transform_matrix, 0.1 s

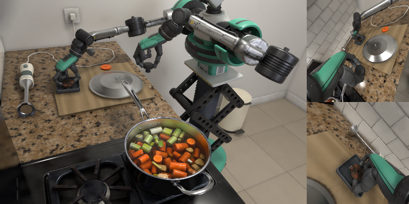R 722 -70 939, 0 0 -100, 98 21 0, 32, tips 16 15 110, 16 79 109, 6 45 63, -10 43 57, -22 42 52. L 443 172 1112, 0 0 -100, -81 58 0, 32, tips 15 -23 124, 23 -70 125, 6 -70 125, -10 -43 56, -22 -42 51. Base. Camera 800 932 1521, -38 -73 -57, -91 42 7
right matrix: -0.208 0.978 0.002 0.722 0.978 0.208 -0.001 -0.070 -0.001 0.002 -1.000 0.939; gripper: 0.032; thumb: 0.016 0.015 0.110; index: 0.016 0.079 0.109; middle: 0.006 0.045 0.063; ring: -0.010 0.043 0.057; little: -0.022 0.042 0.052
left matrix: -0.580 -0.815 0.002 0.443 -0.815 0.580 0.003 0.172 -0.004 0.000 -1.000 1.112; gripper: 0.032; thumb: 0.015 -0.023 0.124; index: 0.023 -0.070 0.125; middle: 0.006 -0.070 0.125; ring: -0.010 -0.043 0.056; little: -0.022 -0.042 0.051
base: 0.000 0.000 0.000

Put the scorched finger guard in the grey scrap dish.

right matrix: -0.208 0.978 0.002 0.723 0.978 0.208 0.000 -0.070 0.000 0.002 -1.000 0.927; gripper: 0.017; thumb: 0.016 0.019 0.110; index: 0.016 0.075 0.108; ring: -0.010 0.043 0.056; little: -0.022 0.042 0.051
left matrix: -0.580 -0.815 0.002 0.443 -0.815 0.580 0.003 0.173 -0.004 0.000 -1.000 1.113; gripper: 0.017; thumb: 0.019 -0.054 0.114; index: 0.022 -0.053 0.120; middle: 0.006 -0.055 0.120; ring: -0.011 -0.043 0.056; little: -0.021 -0.041 0.052
